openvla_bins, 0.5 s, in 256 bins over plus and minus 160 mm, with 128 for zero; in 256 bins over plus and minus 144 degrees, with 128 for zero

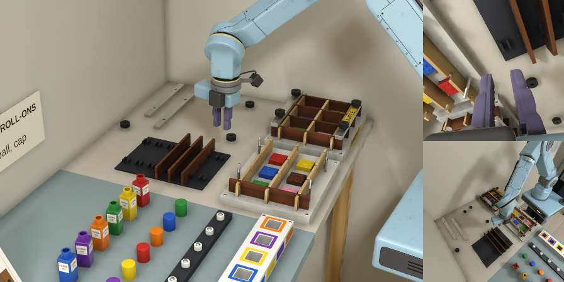R 32 -40 1621, 0 88 48, -79 -30 54, 18. Camera 855, 1 -88 -48

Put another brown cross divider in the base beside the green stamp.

109 143 169 128 118 122 64
